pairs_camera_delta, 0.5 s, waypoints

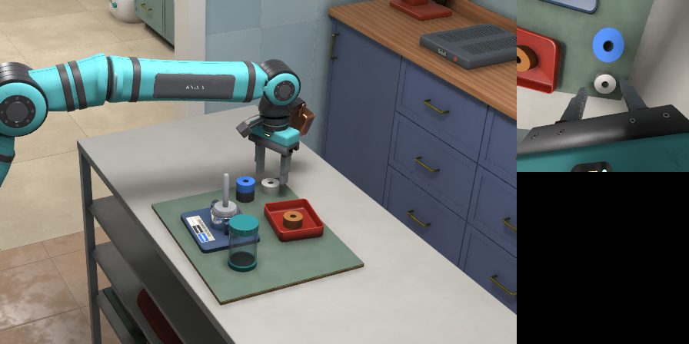R 31 3 1962, -4 87 49, -75 -35 56, 60. Camera 1024, 4 -87 -49

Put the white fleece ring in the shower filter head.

position x=-4 y=+26 z=+20 rotation rx=+0.2 ry=+0.0 rz=+0.0
